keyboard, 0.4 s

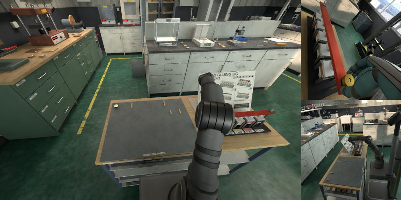R 367 489 425, 0 100 1, 67 1 -74, 28, tips 11 18 104, 17 60 106, 3 58 105. Base. Camera 632, 0 67 75, 100 0 0

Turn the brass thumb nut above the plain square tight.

> a1 q49 thumb 1 1 0
